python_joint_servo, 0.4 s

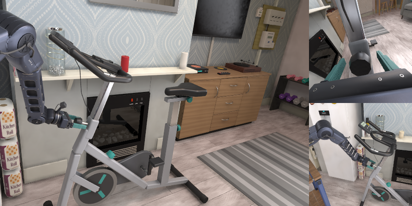R joints -67 67 21 88 -127 65 146, 427 800 739, 79 50 -36, 53 -85 -2, 88. Camera 745 -347 1335, 5 93 -36, 99 -1 12
arm.servo_j([-1.173, 1.170, 0.368, 1.535, -2.215, 1.139, 2.550])
arm.gripper.move(0.088)

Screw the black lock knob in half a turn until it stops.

arm.servo_j([-1.192, 1.123, 0.387, 1.624, -2.194, 1.191, 2.580])
